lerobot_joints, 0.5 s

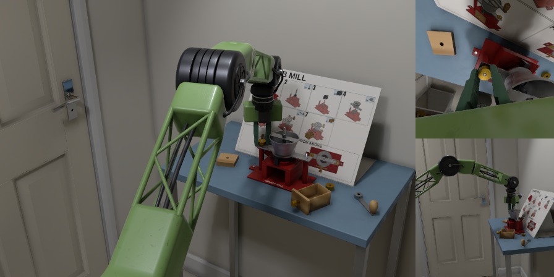R joints -3 54 58 0 68 159, 1088 60 94, -1 0 -100, 40 -91 -1, 23. Torso joints 580. Base. Camera -266 -352 832, 82 36 -45, 39 -92 -3
{"j1.pos": -3.3, "j2.pos": 54.3, "j3.pos": 57.8, "j4.pos": 0.2, "j5.pos": 68.3, "j6.pos": 159.3, "grip.pos": 23, "t1.pos": 580.4, "forward.pos": 0.0, "left.pos": 0.0, "turn_left.pos": 0.0}

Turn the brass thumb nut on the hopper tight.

{"j1.pos": -3.3, "j2.pos": 54.1, "j3.pos": 57.0, "j4.pos": 0.2, "j5.pos": 69.3, "j6.pos": 159.3, "grip.pos": 37, "t1.pos": 580.4, "forward.pos": 0.1, "left.pos": -0.1, "turn_left.pos": 0.0}
